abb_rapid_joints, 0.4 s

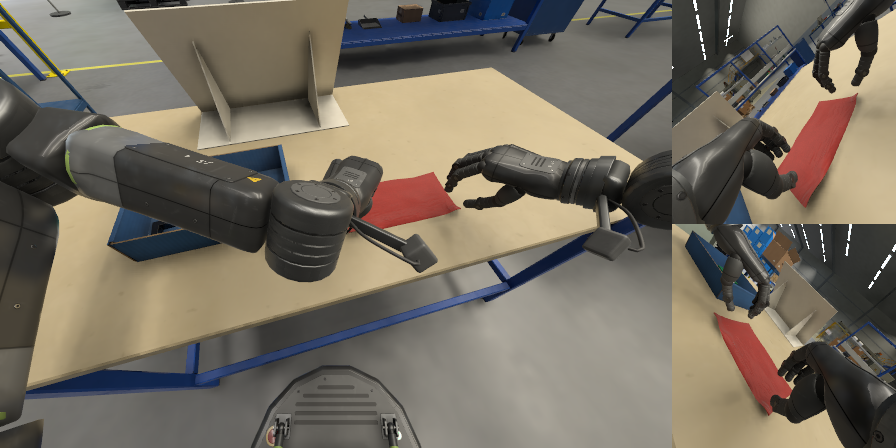R joints 81 84 -59 125 96 -36 -12, 499 -235 63, 34 24 -91, 59 70 41, 29, tips 15 25 124, 21 69 125, 4 69 126, -12 69 122, -28 72 109. L joints 118 20 -94 129 39 -84 91, 478 -50 64, 36 -11 -93, -85 37 -37, 29, tips 15 -25 124, 21 -69 126, 4 -69 125, -12 -70 122, -27 -71 109. Torso joints 118. Base. Head 0 39. Camera 213 -2 373, 57 0 -82, 0 -100 0
T_ROB_R: MoveAbsJ [81.4,83.5,-59.4,125.5,95.8,-35.5,-11.6], vmax, fine, tool0;
T_ROB_R: g_MoveTo 29.2;
T_ROB_R: Set_thumb [15.1,24.9,124.1];
T_ROB_R: Set_index [21.3,69.1,125.4];
T_ROB_R: Set_middle [4.3,69.1,125.5];
T_ROB_R: Set_ring [-12.2,69.5,122.1];
T_ROB_R: Set_little [-27.6,71.6,109.3];
T_ROB_L: MoveAbsJ [117.5,20.2,-93.9,128.8,39.2,-83.5,91.1], vmax, fine, tool0;
T_ROB_L: g_MoveTo 29.2;
T_ROB_L: Set_thumb [14.9,-24.9,124.2];
T_ROB_L: Set_index [21.1,-69.0,125.6];
T_ROB_L: Set_middle [4.0,-69.1,125.1];
T_ROB_L: Set_ring [-12.4,-69.6,121.7];
T_ROB_L: Set_little [-27.3,-71.4,109.0];
Set_torso [117.5];
Set_base [0.0,0.0,0.0];
Set_head [0.0,39.1];

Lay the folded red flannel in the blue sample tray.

T_ROB_R: MoveAbsJ [86.9,76.7,-60.2,120.1,106.7,-46.4,-26.7], vmax, fine, tool0;
T_ROB_R: g_MoveTo 32.1;
T_ROB_R: Set_thumb [15.2,23.1,124.1];
T_ROB_R: Set_index [21.3,69.9,125.4];
T_ROB_R: Set_middle [4.3,69.9,125.5];
T_ROB_R: Set_ring [-12.2,71.7,121.1];
T_ROB_R: Set_little [-27.6,72.8,109.3];
T_ROB_L: MoveAbsJ [118.2,24.6,-92.4,120.4,49.1,-65.9,73.1], vmax, fine, tool0;
T_ROB_L: g_MoveTo 31.8;
T_ROB_L: Set_thumb [15.0,-23.2,124.2];
T_ROB_L: Set_index [21.1,-70.2,125.6];
T_ROB_L: Set_middle [3.9,-70.4,125.1];
T_ROB_L: Set_ring [-12.4,-70.9,121.7];
T_ROB_L: Set_little [-27.4,-73.7,109.0];
Set_base [0.0,-0.1,0.0];
